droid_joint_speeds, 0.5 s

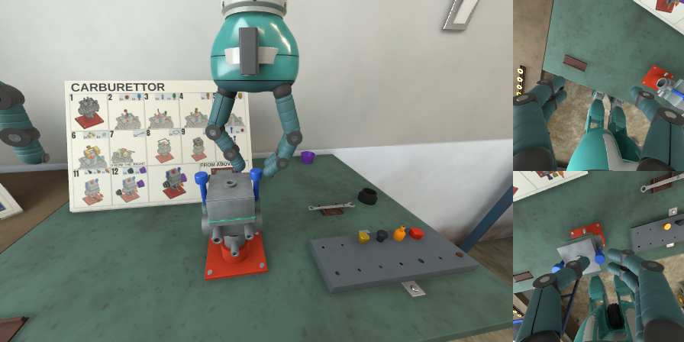R joints 86 40 -65 106 -93 96 7, 404 -42 184, 0 0 -100, -24 -97 0, 25, tips 0 -21 145, 12 20 146, -12 20 147. L joints 85 79 -67 125 -81 87 -5, 369 239 221, 0 -1 -100, 35 -94 1, 95, tips 0 56 146, 12 -55 147, -12 -56 147. Torso joints 481. Base. Head -9 29. Camera 198 -14 284, 87 -13 -48, -15 -99 0

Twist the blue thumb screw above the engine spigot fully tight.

[0.01, 0.01, 0.01, 0.00, 0.01, 0.01, 0.00, 0.81, 0.000, 0.000, 0.000, 0.000, 0.000, 0.000, 0.000, 0.000, 0.000, 0.00, 0.00, 0.00, 0.00, 0.00, 0.00, 0.00, 0.25, 0.000, 0.000, 0.000, 0.000, 0.000, 0.000, 0.000, 0.000, 0.000, 0.000, 0.000, 0.000, 0.000, 0.00, 0.00]
